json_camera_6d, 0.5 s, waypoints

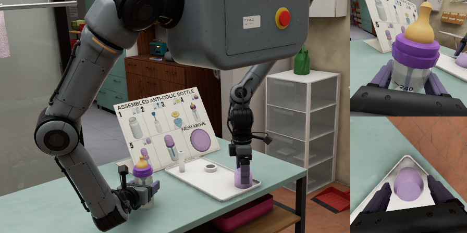R 239 206 1406, 7 96 28, 0 28 -96, 83. L -95 226 1326, 34 -15 93, 94 4 -34, 65. Base. Camera 654, -6 -96 -28
{"right": {"position": [0.239, 0.206, 1.406], "rotation": [0.998, -0.064, -0.016, 0.003, 0.279, -0.960], "gripper": 0.083}, "left": {"position": [-0.095, 0.226, 1.326], "rotation": [-0.012, -0.988, -0.157, 0.941, 0.042, -0.335], "gripper": 0.065}, "base": [0.000, 0.000, 0.000]}

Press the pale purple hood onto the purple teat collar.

{"right": {"position": [0.240, 0.218, 1.410], "rotation": [0.998, -0.065, -0.011, 0.008, 0.279, -0.960], "gripper": 0.071}, "left": {"position": [-0.095, 0.226, 1.326], "rotation": [-0.012, -0.988, -0.156, 0.941, 0.042, -0.335], "gripper": 0.055}, "base": [0.000, 0.000, 0.000]}
